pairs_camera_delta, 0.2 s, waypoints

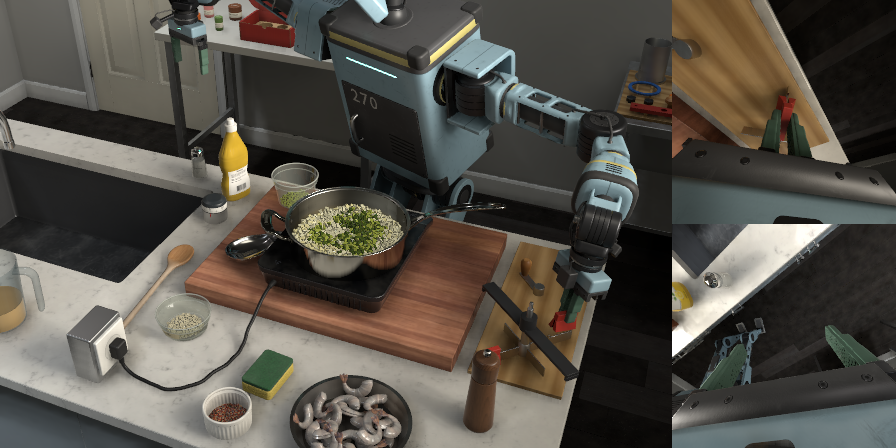R -399 -442 2234, 0 82 57, -70 -40 59, 110. L 462 179 1622, -13 85 52, 38 52 -76, 11. Base. Camera 1152, 0 -82 -57

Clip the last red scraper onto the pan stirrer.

L: position x=-2 y=+5 z=+1 grip=-11 | base forward=+0 left=+0 turn_left=+0.0
